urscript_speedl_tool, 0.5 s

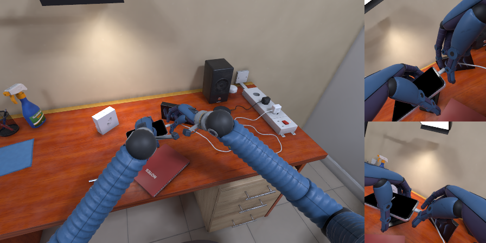R -41 522 561, -55 81 20, -34 -44 83, 17, tips 17 20 145, 15 68 143, 6 35 73, -9 34 65. L -106 557 538, 15 89 42, 39 34 -86, 64, tips 10 -3 146, 23 -86 141, 6 -78 140, -11 -83 137. Camera 667, 1 66 75, 100 -1 0

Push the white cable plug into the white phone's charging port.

speedl(in_tool([-0.022, 0.005, -0.068, 0.00, 0.00, 0.00]), a=5) # right
rq_move(219) # right
set_thumb([-0.001, 0.003, 0.000]) # right
set_index([0.000, -0.008, 0.000]) # right
set_middle([0.001, 0.000, 0.003]) # right
set_ring([0.000, -0.003, 0.006]) # right
speedl(in_tool([0.000, 0.000, 0.000, 0.00, 0.00, 0.00]), a=5) # left
rq_move(147) # left
set_thumb([0.000, 0.000, 0.000]) # left
set_index([0.000, 0.000, 0.000]) # left
set_middle([0.000, 0.000, 0.000]) # left
set_ring([0.000, 0.000, 0.000]) # left
